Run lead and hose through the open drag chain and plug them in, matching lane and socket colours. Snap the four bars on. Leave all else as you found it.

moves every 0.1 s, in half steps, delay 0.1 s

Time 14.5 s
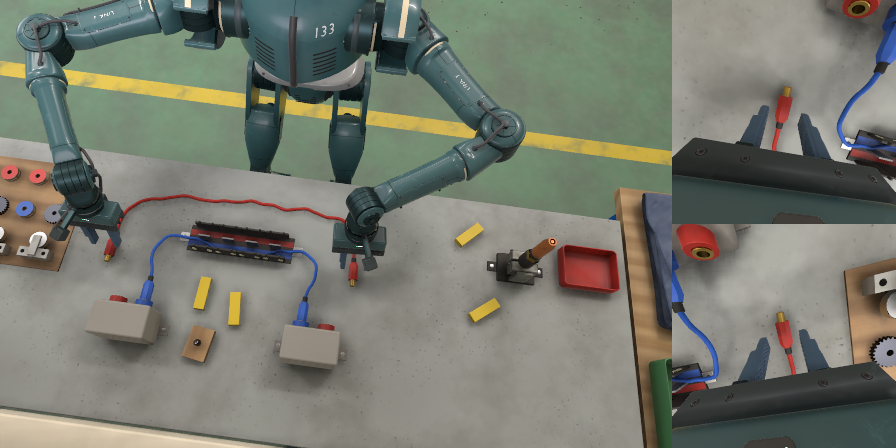C568 R378767342496597474401500514042e359702427 L519767328498597474400500507042e587702377

R500536494 L502536494
R500528496 L500530496
R500516498 L500518498
hold
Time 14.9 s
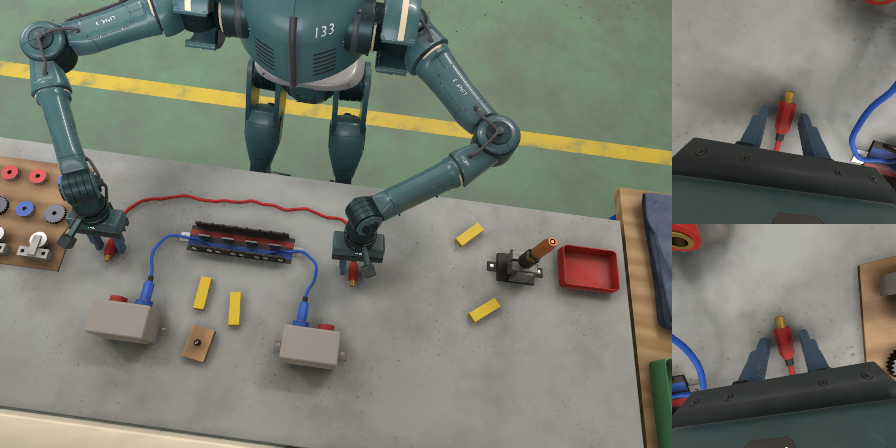C568 R378775342496597475401500514042e360704425 L519775327498597474400500507042e586706376

hold
R500498500500500500460 L500498500500500500460
R500498500500500500460 L500500500500500500460
R500500500500500500462 L500500500500500500464
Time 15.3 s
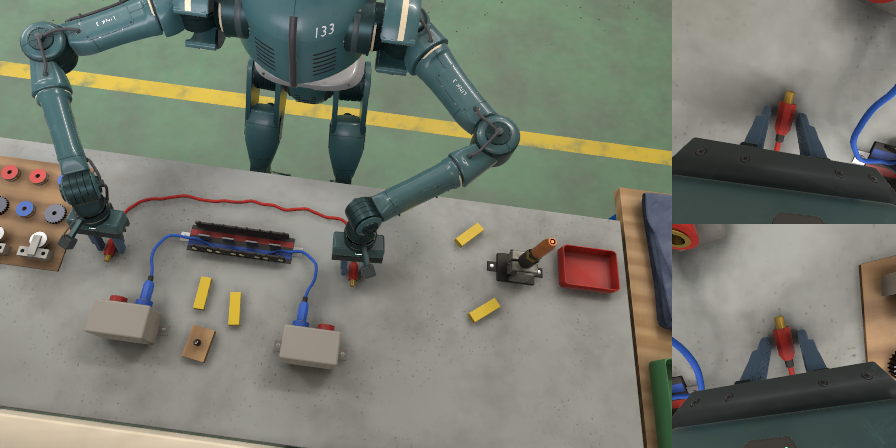C568 R378775341496597474401500514034e360705425 L519775327498597474400500507031e586706376

hold
hold
hold
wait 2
R500474498498500500500 L500474498498502500500
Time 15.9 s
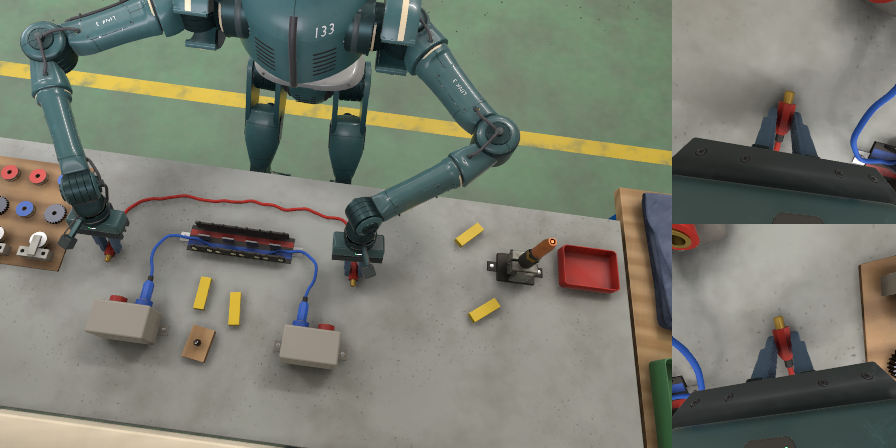C568 R378775341496597474401500514020e360704425 L519775327498597474400500507020e586706376

R500446496494500500500 L498444498496502500500
R500414496492502500500e493472518 L500414496492502500500
R502398496492502500500e495464516 L502398494490502501500
R502388494492500500500 L500392494490502501500
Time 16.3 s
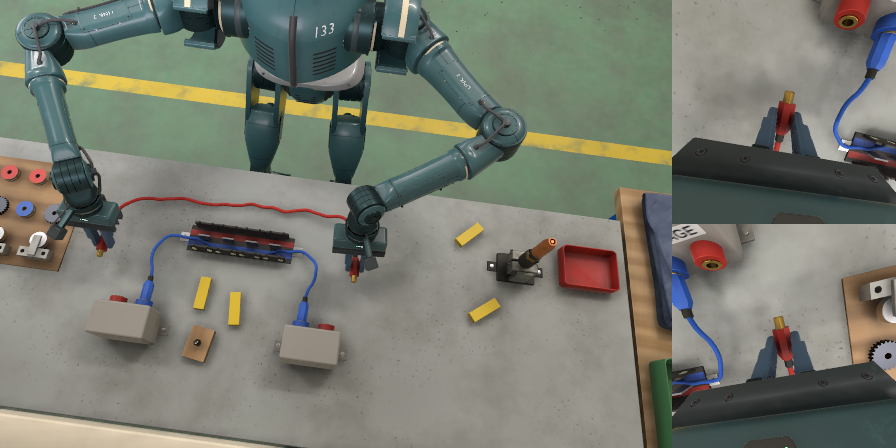C568 R378761341496595470401500514020e359701427 L519761327497595470400500508020e587702377

R502392494490500501500 L499392490490502501500
R505404484486502501500 L503402476488502501500
R509422475484502503500 L506424464484504501500e502470506
R510458469486500503500 L507462455484504501500e498480502
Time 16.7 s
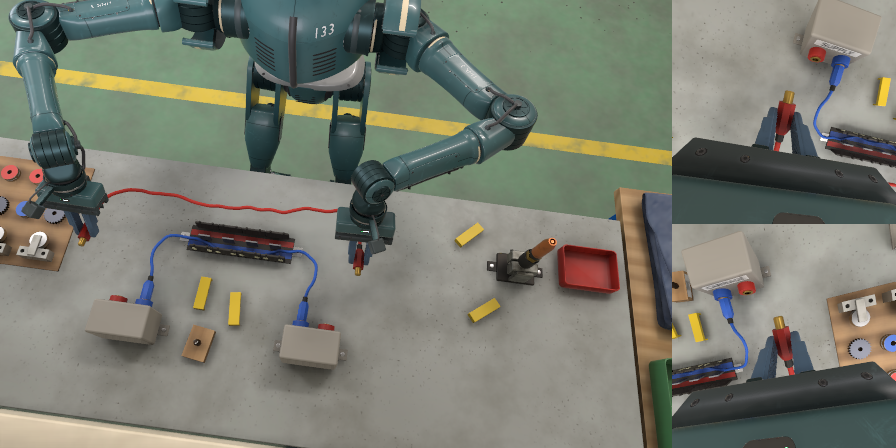C568 R379739338494592461401500515020e358695430 L520739323496592462400500510020e589694379

R508494473488500503500 L508494459488502501500e500498500
R503506484 L502504474494502500500
hold
R500500500 L500500500
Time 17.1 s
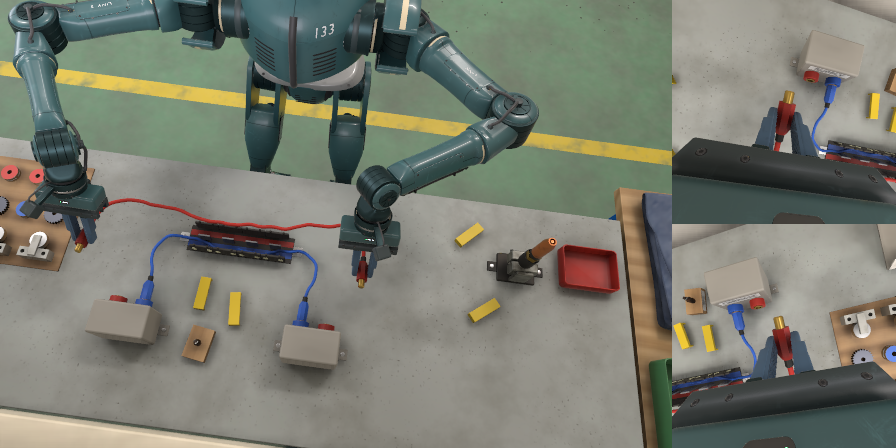C568 R381737334493589455401500515020e359694428 L521737316495589455401500512020e589692379

hold
hold
hold
hold
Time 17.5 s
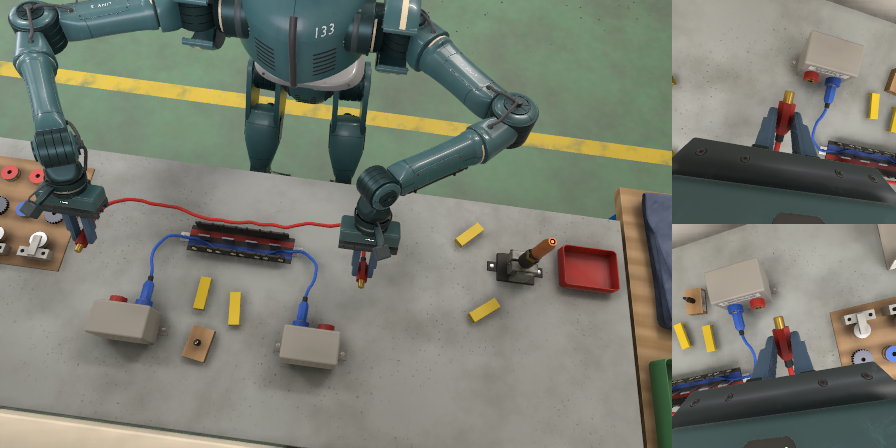C568 R381737334493589455401500515020e359694428 L521737316495589455401500512020e589692379

hold
hold
hold
hold
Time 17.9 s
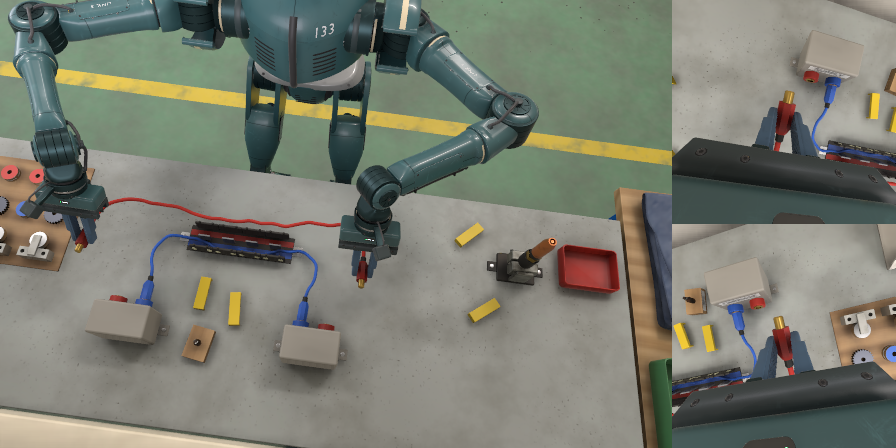C568 R381737334493589455401500515020e359694428 L521737316495589455401500512020e589692379

R500508492500502500500 L499508482500502500500
R497520484500504500500 L496520464500504500500
R497534484 L494534466500504500500
R499544488500502500500 L495544478
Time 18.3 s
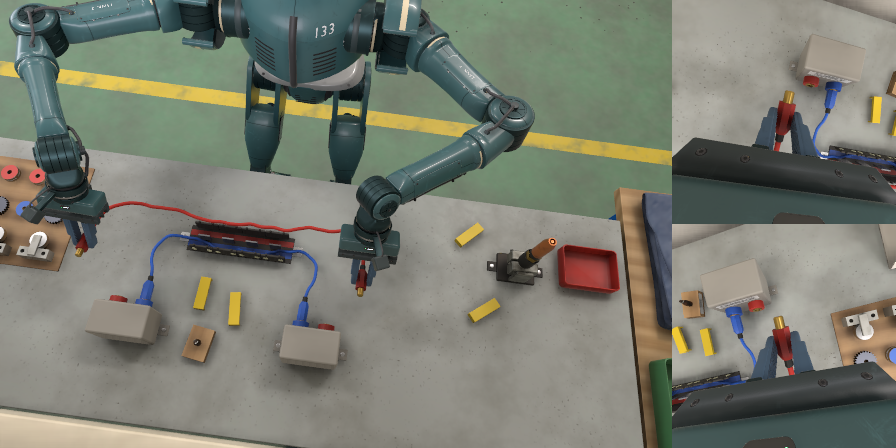C568 R380740332492589456401500517020e360694426 L520740311494589456401500514020e587693378

R500550494 L497548490
R502550494 L498550494
R509548491504498498500 L488548495504500500500
R521546487510498497500 L478546495510500499500
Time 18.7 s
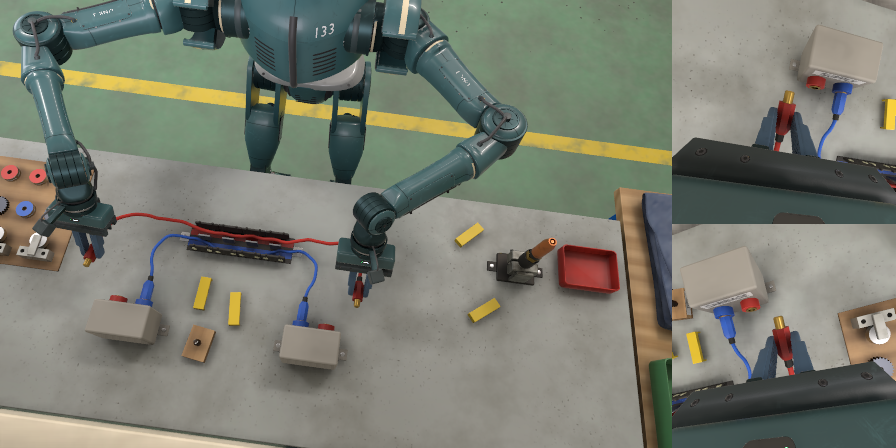C568 R380751330492590456402500518020e360698424 L519751309494589456401500514020e585698376

R529542480514498499500 L470540494514500499500
R535538478514498499500 L464538494516500497500
R537536478516498497500 L462536494516500497500
R535534478516498497500 L462536494516500499500
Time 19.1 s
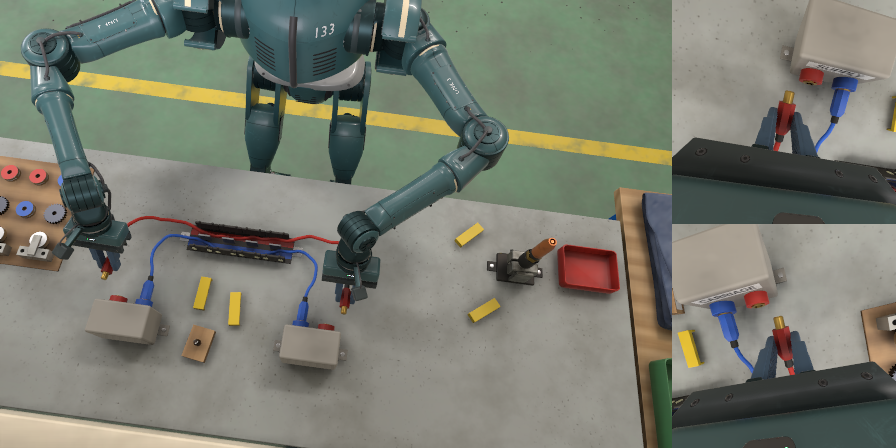C568 R387760325494594465401500516020e365700416 L512759308495594465401500514020e577701372

R531530480514498497500 L468532496512500499500
R525524484510498497500 L474524498510500499500
R514512493506498500500 L484514499
R504504498502500500500 L494502498502500500500
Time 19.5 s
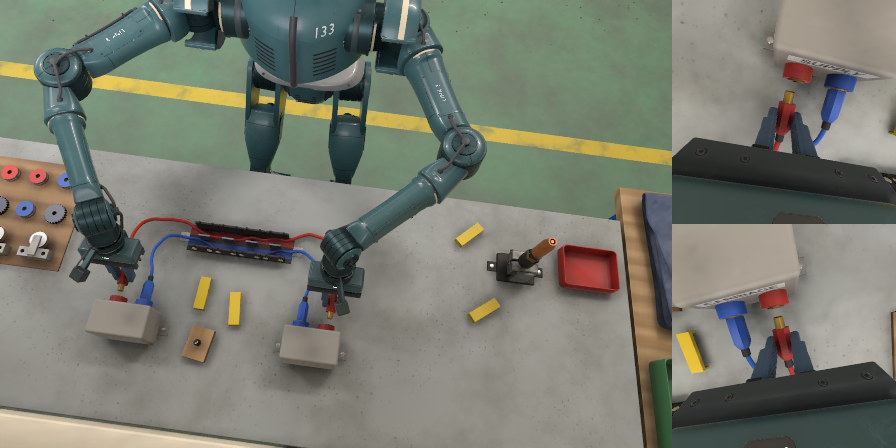C568 R393766322497597474401500514020e372702406 L506766307496597474401500515020e568704368

hold
hold
hold
R498500492 L497500490
R495500484 L493502480498498500500
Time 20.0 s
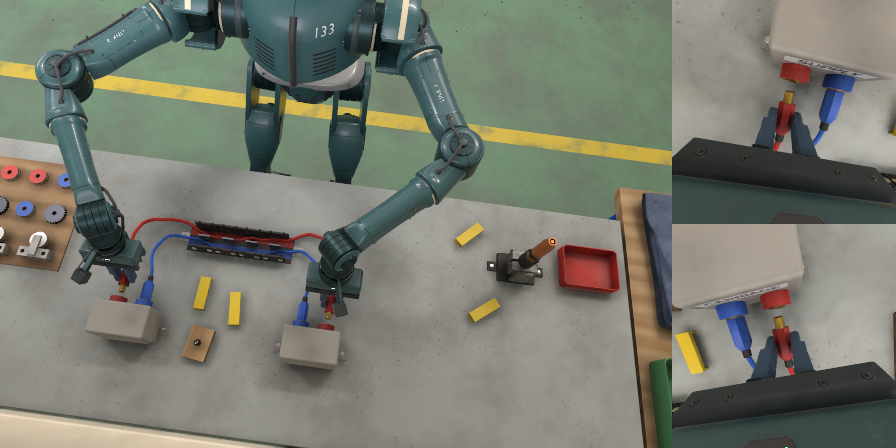C568 R393766321496597475401500514020e373702405 L505766307496597475401500515020e566705367

R497500480 L493502478
R497500482 L497500480
R499498488 L499498486
hold
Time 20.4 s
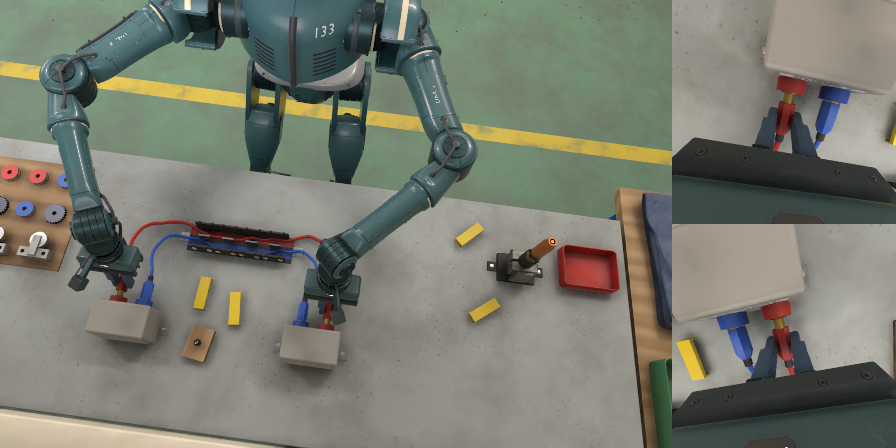C568 R392767318497597475401500514020e375703403 L504766303496597474401500514020e563705367

R500498494
hold
R500498494 L500498496
R499498486 L497498490
R499498480 L497498482
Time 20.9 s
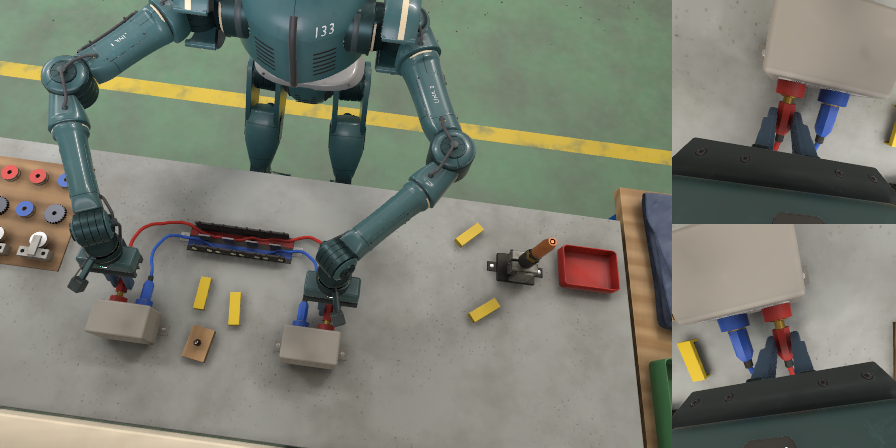C568 R392767318497597476401500514020e376703402 L504766302496597474401500514020e562705366

R499496478 L497498476
R496498474 L496498472
R497498476
hold
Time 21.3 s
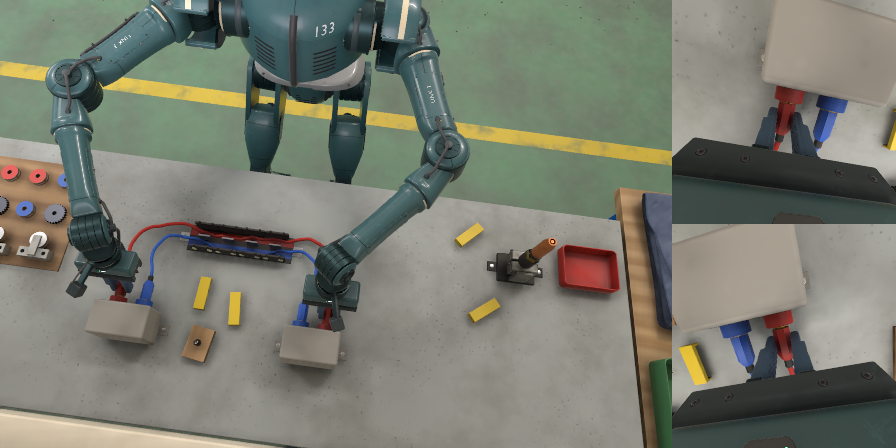C568 R392767315497597477401500514020e378704400 L504766300497597476401500514020e559706366

hold
R499498490 L499500488
R500498494 L500500494
R500498500 L500500500
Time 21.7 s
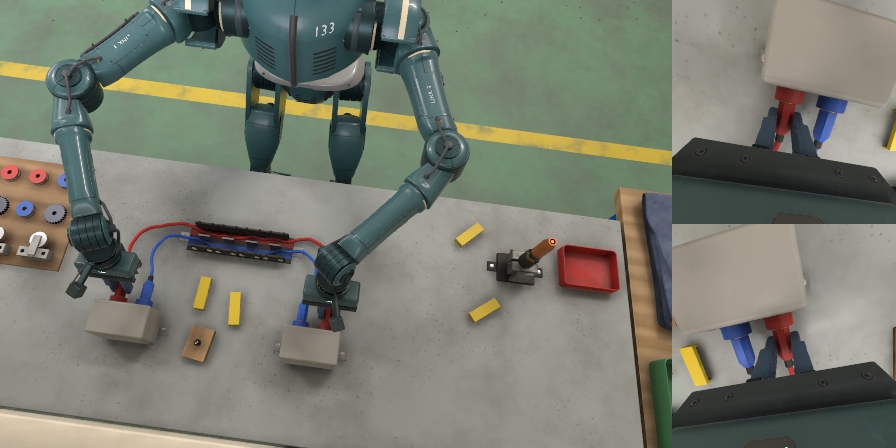C568 R392767315497597476401500514020e378704400 L504766300497597475401500514020e560706366

R500498506 L500498504
L500498504
hold
hold
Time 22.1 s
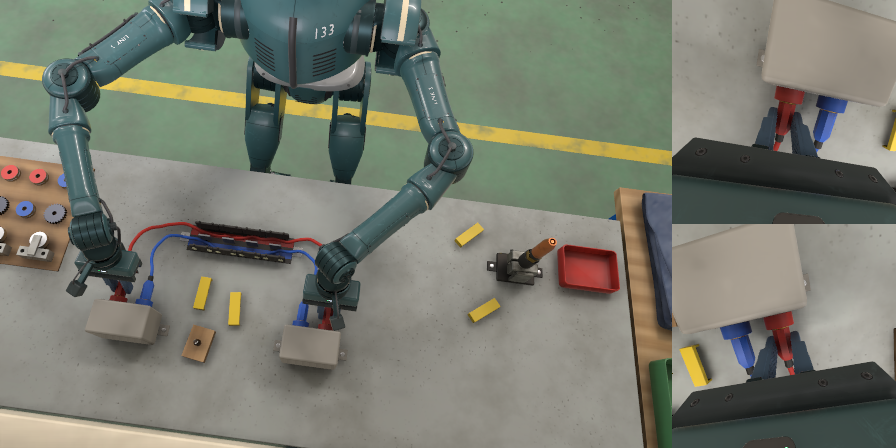C568 R392767315497597475401500514020e376703401 L504766300496596474401500514020e561705366

R502496506500500500516 L500498504500500500516
hold
hold
R498502500
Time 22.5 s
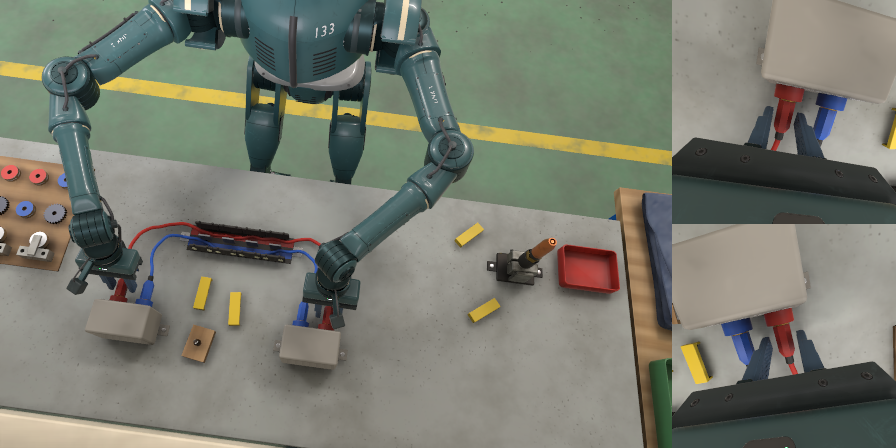C568 R392766316496597474401500514036e376703402 L504766301496596474401500514035e561705366

hold
hold
hold
hold
R500480500e502484498 L502476500e502500500
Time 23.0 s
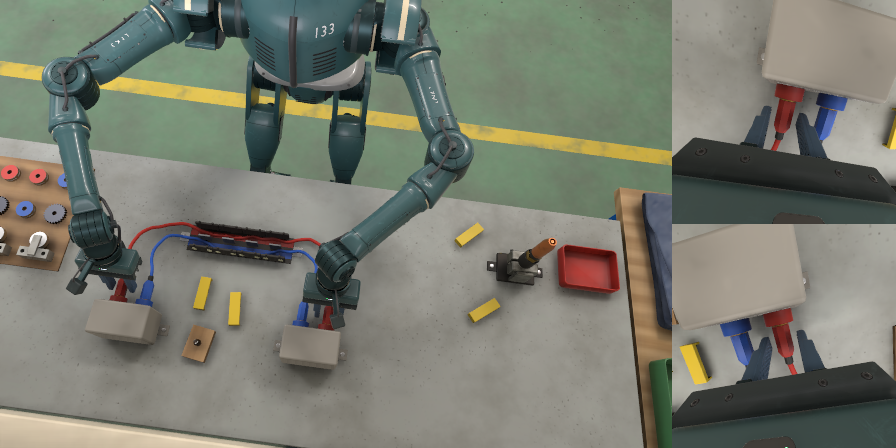C568 R392766316496597475401500514036e376703402 L504766301496596474401500514036e562705366

R502454500e500484498 L510454499500494500506e508474502
R508426498500500500500e504466496 L546450501504468500500
R520416497502500500506 L588460505508440502500
R556428491504496500500 L617478507510422501500
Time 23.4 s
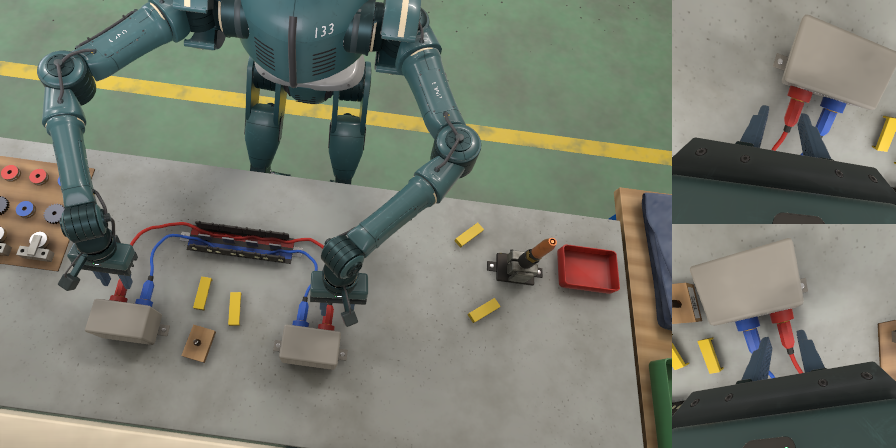C568 R393755316497597475401500514037e376699402 L511758301501597475400500498042e564701367

R587454487508494500500 L629492506510412503500
R607480483508494500500 L629500506510410505500
R615492483508492500500 L629502508510410505500
R617500485508492500500 L627500508508412507500
